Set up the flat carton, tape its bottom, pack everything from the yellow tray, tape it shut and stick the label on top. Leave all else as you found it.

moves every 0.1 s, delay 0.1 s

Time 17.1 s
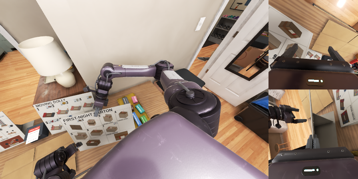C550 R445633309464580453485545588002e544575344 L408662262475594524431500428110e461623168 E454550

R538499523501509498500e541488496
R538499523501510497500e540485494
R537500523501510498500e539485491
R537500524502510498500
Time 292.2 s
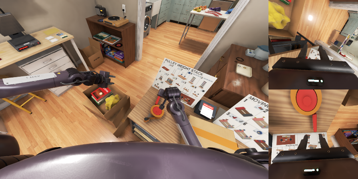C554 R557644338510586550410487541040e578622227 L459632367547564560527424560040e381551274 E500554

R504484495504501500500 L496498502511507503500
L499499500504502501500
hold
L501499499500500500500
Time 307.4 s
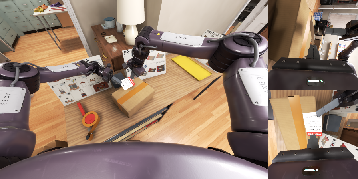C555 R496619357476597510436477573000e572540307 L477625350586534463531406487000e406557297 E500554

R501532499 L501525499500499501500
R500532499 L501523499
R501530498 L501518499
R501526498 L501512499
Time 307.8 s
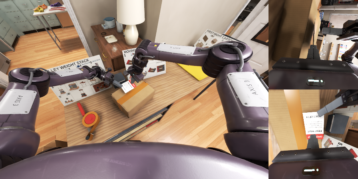C555 R496634357476597510436477573000e570547308 L477636350586535464532406487000e409564298 E500554

R501520498 L501506498
R501513499
R501506499
hold
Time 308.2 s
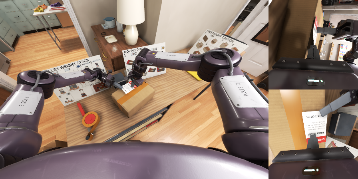C555 R496641357476597510436477573000e569550308 L477638350587535464532406486000e410565298 E500554

hold
L500499499500501500510
L500499499500501500509
hold
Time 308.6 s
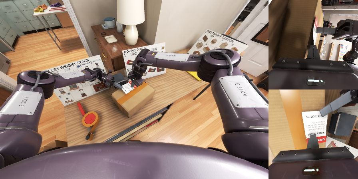C555 R496641358476597510436476573000e569550309 L477638350586535464532406486000e410566299 E500554

hold
hold
L500499499
hold
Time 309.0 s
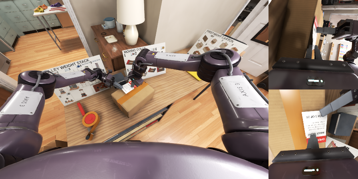C555 R496641358476597510436476573000e569550309 L477638350586535463532406486008e410566299 E500554

hold
L500499499
L495499501
L489499504
L484499507
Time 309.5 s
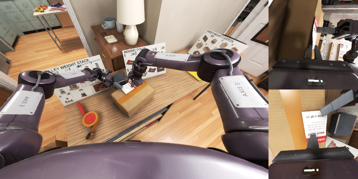C555 R496641358476597510436476573000e569550309 L475638351586535463532406486008e411566299 E500554

R501501498 L479497505
R500495498 L475488491
R497489496 L471478476
R490488488 L470472469
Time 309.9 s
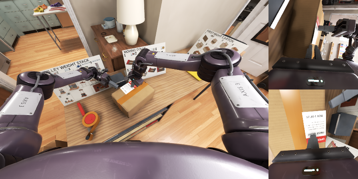C555 R495640357476597510436477573000e569549308 L465635349586535463532406486008e402560294 E500554

R483492481 L470472467
R480497480 L476477473
R482502482 L483483480
R489509488 L492491489
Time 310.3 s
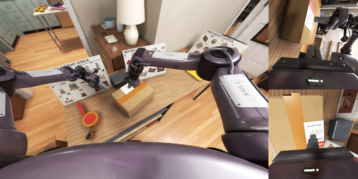C555 R488637350476597510436477573000e567549309 L454625338587535464532406486008e391548286 E500554

R495513494
R499509498 L501499499
R501502499
R502497500
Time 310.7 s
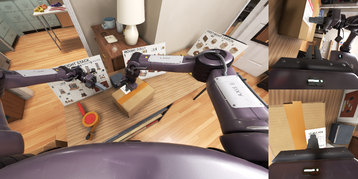C555 R485641348476597510436477573000e565551309 L452623336586535464532406486008e391548286 E500554

R505493502
R511493508
R516497512
R514504510
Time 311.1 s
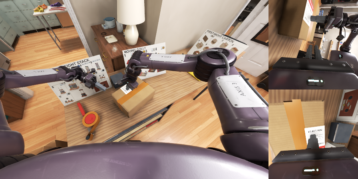C555 R489639351476597510436477573000e568549309 L452623336586535463532406486008e391548285 E500554

R508508505
R503506500
hold
hold
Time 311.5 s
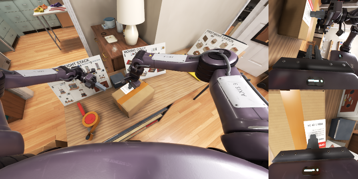C555 R491641353476597510436476573000e568550309 L452623336586535463532406486008e391548286 E500554

hold
hold
hold
R501488499500500500540 L501494499500500500540
R501472499500500500540 L501489499500500500540
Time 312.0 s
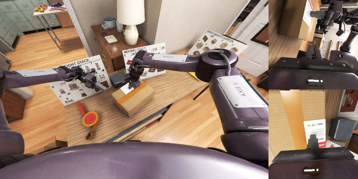C555 R491641353476597510436477573000e568549309 L452623336586535463532406486008e391547286 E500554

R501455499501500500540 L501487498500500500540
R501447498500500500540 L501488497500500500540
R501452498500500500540 L501492498501500500540
R501464499500500500540 L501497499500500500538
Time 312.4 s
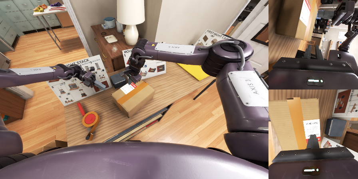C555 R491621353476597510436476573013e570539307 L452618336586535464532406486029e389545284 E500554

R501480499500500500539
hold
hold
hold
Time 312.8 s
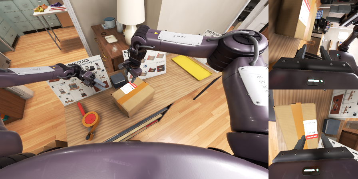C555 R491614353476597510436476573059e571536307 L452618336586534463532406487060e390545284 E500554

hold
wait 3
R502500499
hold
hold
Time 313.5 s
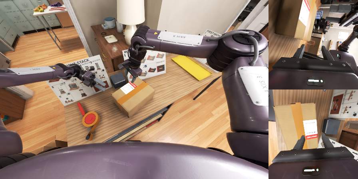C555 R491614353476597510436476573059e571536307 L452618336587534463532406487060e390545284 E500554

R501499499
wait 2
R501495499e497498501 L501495499e502499502
R501489499e497492501 L501489499e502492502
R501483498e497484501 L501482498e502485502
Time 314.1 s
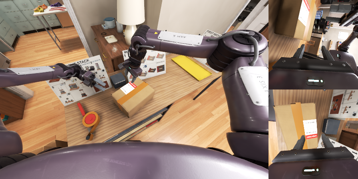C555 R491614353476597510436476573059e571537307 L452618336587534463532406487060e390545284 E500554

R502477498e497479501 L501477498e502481502
R501472498e497477500 L501472498e501478501
R501473499e497478500 L501473498e501479501
R501476499e497479500 L501476499e502481502
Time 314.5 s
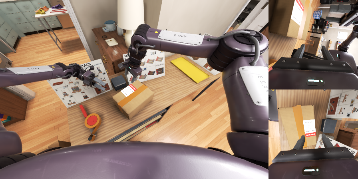C555 R491613353476597510436476573059e571536307 L452617336587534464532406486060e389544283 E500554

R501479499e497480501 L501478499e502482503
R501478499e497480501 L501478499e502481502
R501478498e497479501 L501478498e502481502
R501477498e497479501 L501477498e502481502
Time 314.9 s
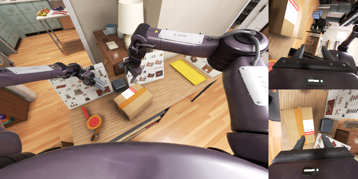C555 R491613353476597510436476573059e571536307 L452617336587534463532406487060e389544283 E500554

R502478498e497480501 L501478498e502482503
R502480499e497480501 L501479499e503482503
R501484499e496481501 L501483499e503484504
R501489499e496488501 L501489499e503490504
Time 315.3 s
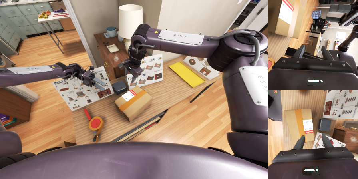C555 R491614353476597510436476573059e571536307 L452618336586534463532406487060e389545284 E500554

hold
hold
hold
R501498498
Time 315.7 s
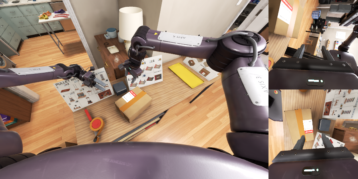C555 R491615353476597510436476573059e571537307 L452619336586534463532406487060e390545284 E500554

hold
B500499500
B501494502
B503485506
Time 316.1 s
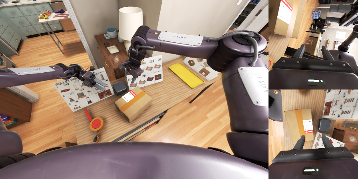C555 R492614353476597510436476573059e572537307 L452619336587534463531406487060e390545284 E500554

B505476511
B506467515
B508459518
L503498498 B510452521
